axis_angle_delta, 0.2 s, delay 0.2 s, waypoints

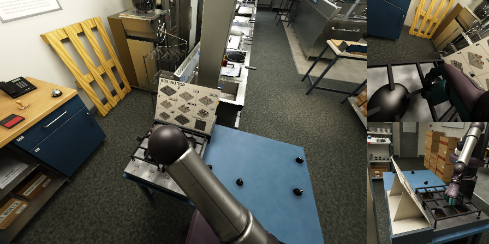R 442 534 126, 0 0 -100, 71 71 0, 19, tips 15 29 124, 24 64 125, 7 62 125, -10 43 56, -22 42 51. Base. Camera 16 186 885, 62 23 -75, 35 -94 0

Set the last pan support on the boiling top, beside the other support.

position: 0.1 0.0 -0.3; rotation: -0.09 0.09 -0.99 0.5; gripper: 0.4; thumb: 0.4 3.1 -1.4; index: -0.2 -1.5 -0.6; middle: -0.2 -1.5 -0.7; ring: 0.0 0.0 0.0; little: 0.0 0.0 0.0
base: 0.0 0.0 0.0
